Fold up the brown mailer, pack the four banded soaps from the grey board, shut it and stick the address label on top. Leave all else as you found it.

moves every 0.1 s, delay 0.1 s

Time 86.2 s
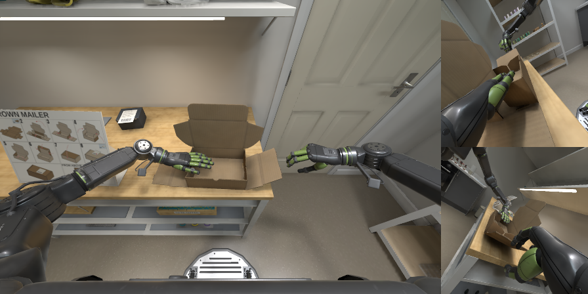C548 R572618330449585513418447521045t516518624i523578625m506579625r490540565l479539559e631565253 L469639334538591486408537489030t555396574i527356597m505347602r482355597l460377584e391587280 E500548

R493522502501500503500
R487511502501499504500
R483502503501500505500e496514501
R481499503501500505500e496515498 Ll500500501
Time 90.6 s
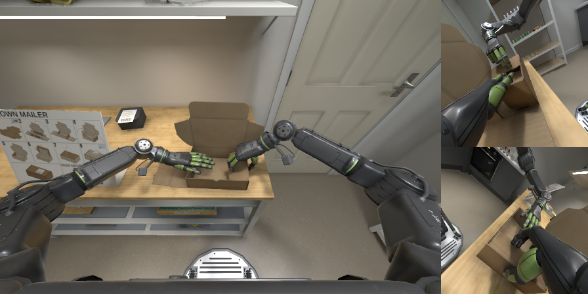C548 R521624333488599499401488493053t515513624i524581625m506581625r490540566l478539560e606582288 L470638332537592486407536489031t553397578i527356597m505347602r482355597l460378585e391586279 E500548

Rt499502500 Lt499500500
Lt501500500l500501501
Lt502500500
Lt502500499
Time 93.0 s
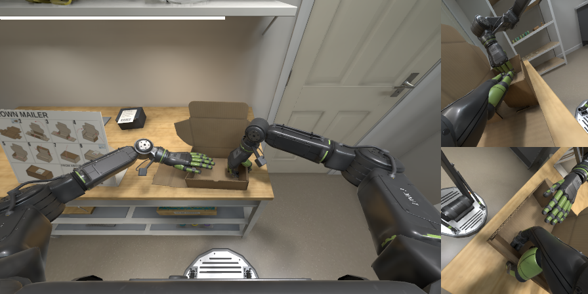C548 R523633334537593502407537494031t515527623i523574625m506572625r490541561l478540555e593576300 L470638332537592486407536490028t552395574i527356597m505347602r482355597l460377585e391586279 E500548

R501501499t501515497m500489496l500500499 Lt500501501
R501500499t501517496i499487498m500488496 Lt501501501
Rt501517495i499487497m500488495r500500499l501500499 Lt501501501
R500498498t501518495i499487497m500488496 Lt500501501
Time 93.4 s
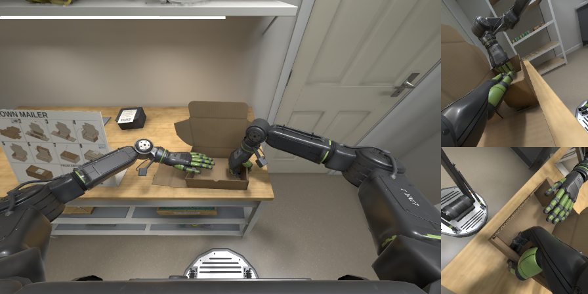C548 R524633334537593502408538494020t515532622i523567624m506566624r490542559l478540554e594576300 L470638332537592486407536489029t553395575i527356597m505347602r482355597l460378586e391586279 E500548

R500498498t501519494i499487497m499489496 Lt501501501
Rt502519494i499488497m499489496l500501499 Lt500500501l500499499
Rt502519493i499488497m499489495r500501499 Lt499500500
Rt502519493i499488497m500489496 Lt500500501
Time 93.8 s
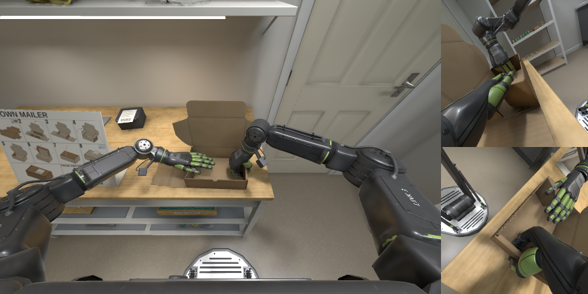C548 R525633333538592502408538494007t515538622i523561624m505559623r490542559l479541553e594576299 L470638332537592486407536489030t555396575i527356597m505347602r482355597l460377585e391586279 E500548

Rt502521491i498488496l500500499
Rt503524490i498487495m500488495r500500499 Lt501500500
Rt503526488i498486495m500487494
Rt503527488i498485495 Lt499500500l500501501
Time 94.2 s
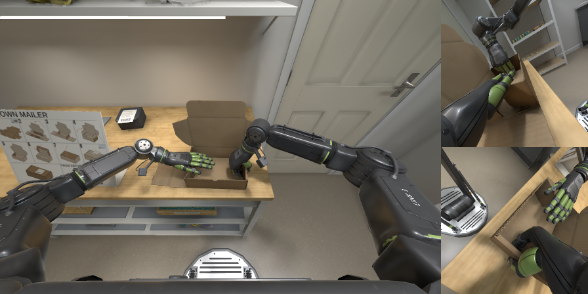C548 R525633333537593502407537494007t515537622i523559624m506558623r490542557l478541552e594576299 L470638332537592486407536490030t556396575i527356597m505347602r482355597l460377584e391586279 E500548

Rt502528487i497485494m499486493
Rt502530486i497484494m498485493r499501499
hold
R500499500t502524490i498488495m499489495l500501499 Lt499500501
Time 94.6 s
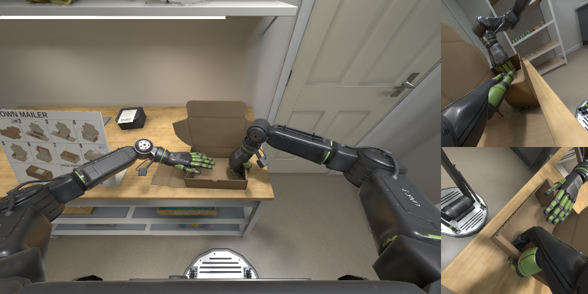C548 R524633333537593502407537493006t515537623i523559625m506558623r490543557l478541552e594576299 L470638332537592486407535489030t555396574i527356597m505347602r482355597l460378585e391586279 E500548

R500498500501500500500t501517494i499491497m499493497r500500499
R500496500500500504500t500512496i499494498m499495498
R500494499499500509500t500509497i500495498m500496498 Lt500500501
R499493499499500514500t499507498i499496498m500498499
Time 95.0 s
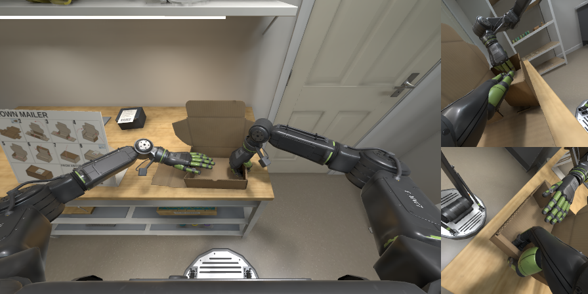C548 R524632333532595502406532493007t515536623i523559625m506557623r490543556l478542551e595576298 L470638332537592486407536489030t555396575i527356597m505347602r482355597l460378585e391586279 E500548

R498492500500500516500t499507498i500498499m500501500
R499492500500501517500t499508498i500502501 Lt499500500l499499500
R500492500499501517500t501511497i500502501m500502501 Lt498499500
R500494500499501518500t501513496r500499498 Lt499500500
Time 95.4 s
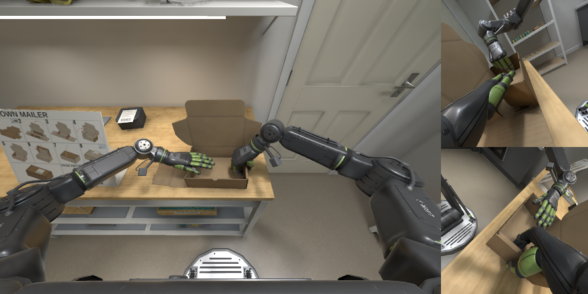C548 R523630333511599500401511493015t515527625i523557624m506557623r489544558l478542551e601579293 L470638332537592486407536489030t557397574i527356597m505347602r482355597l460377585e391586279 E500548

R500496500500501515500t501514496m500501501r500499498
R501497500500501509500r500499498 Lt500501501
Rt501517496r500499499 Ll501500500
hold
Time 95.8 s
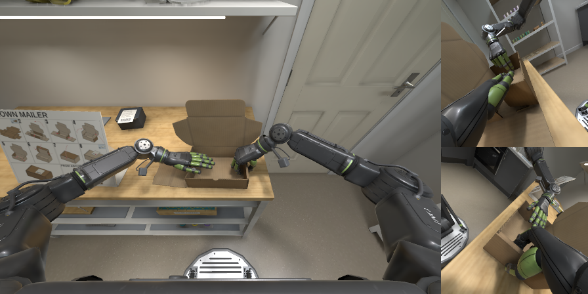C548 R522629333496600499400496492021t515522626i523558624m506558624r489545559l478542551e604582289 L470638332537592486407535489029t554396574i527356597m505347602r482355597l459377585e391586279 E500548

R500499499500500500500 L500499499500500500500
Rt500518497
Rl501499501 Ll500499499
hold
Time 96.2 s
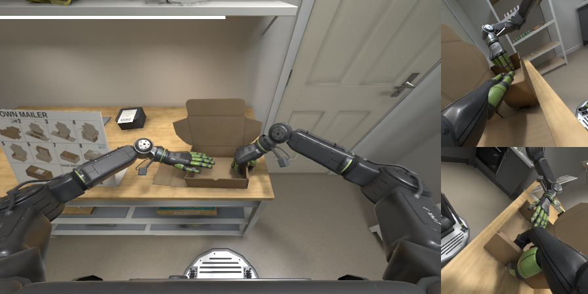C549 R522629333497600499400497492020t515523626i523558624m506558624r489545559l478542551e604581289 L470638333537592486407535489030t554396575i527356597m505347602r482355597l460377585e391586279 E500548

Ll500499498
Rm500501500 Ll500500499
Rt500516496i500501500
R500498499500501502500r500498499 Ll500501501
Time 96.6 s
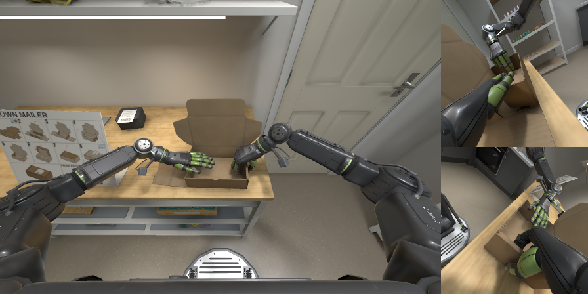C549 R522629333497600499400497492020t515523626i523558624m506558624r489545560l478541552e604582289 L470638333537592486407535489030t554396575i527356597m505347602r482355597l460376583e391586279 E500548

R500497499500502506500 Lt500500499l500501501
R500495499500502511500
R500496500500502509500 Lt501500499l500501501
Rr500499499 Lt503501500l500501501
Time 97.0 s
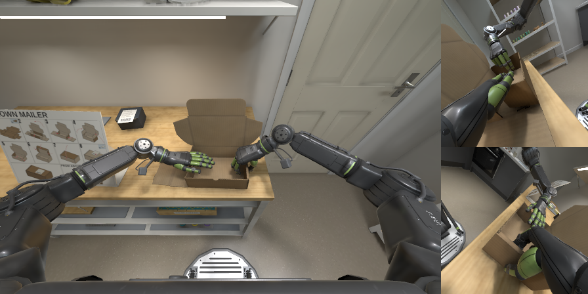C549 R522629333489599499401489493024t516520626i523559624m506559624r489545560l479541552e606583287 L470638333537592486407536489029t554396574i527356597m505347602r482355597l460377584e391586279 E500548

hold
R500497499 Ll500501501
Ll500501501
Ll500501501
